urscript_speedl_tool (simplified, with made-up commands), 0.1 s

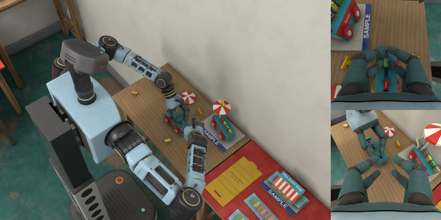R 97 1425 921, -5 64 76, 100 0 6, 26, tips 19 -21 131, 19 21 131, -19 21 131, -19 -21 131. L 61 1499 1014, 40 77 -50, -78 0 -63, 2, tips 19 10 131, 19 -8 130, -19 -12 131, -19 13 131. Base. Camera 1578, -1 81 58, 100 2 0

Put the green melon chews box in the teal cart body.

right: speedl(in_tool([0.000, 0.000, 0.000, 0.00, 0.00, 0.00]), a=5)
right: rq_move(196)
right: set_thumb([0.000, 0.000, 0.000])
right: set_index([0.000, 0.000, 0.000])
right: set_middle([0.000, 0.000, 0.000])
right: set_ring([0.000, 0.000, 0.000])
left: speedl(in_tool([0.042, 0.003, -0.107, 0.00, 0.00, 0.00]), a=5)
left: rq_move(184)
left: set_thumb([0.000, 0.000, 0.000])
left: set_index([0.000, -0.009, 0.002])
left: set_middle([0.000, 0.000, 0.000])
left: set_ring([0.000, 0.017, -0.001])
set_base([0.000, 0.000, 0.00])
